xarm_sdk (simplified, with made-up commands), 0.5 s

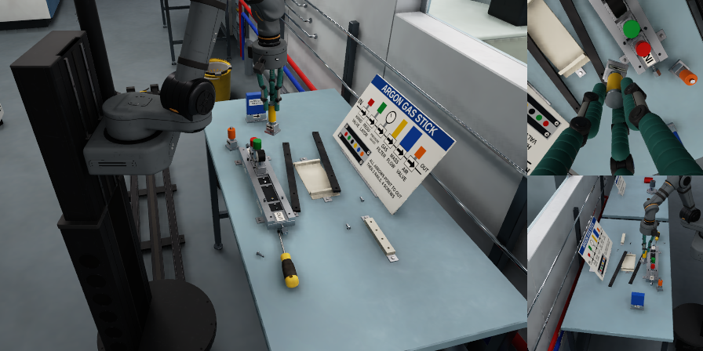R 420 243 215, 5 2 -100, -92 -38 -5, 23. Base. Camera 404 -993 846, -1 81 -59, 100 1 0
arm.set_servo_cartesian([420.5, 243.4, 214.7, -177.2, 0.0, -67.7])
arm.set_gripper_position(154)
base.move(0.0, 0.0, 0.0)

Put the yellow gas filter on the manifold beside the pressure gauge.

arm.set_servo_cartesian([396.7, 116.8, 250.6, -176.4, 1.8, -99.7])
arm.set_gripper_position(0)
base.move(0.0, 0.1, 0.0)
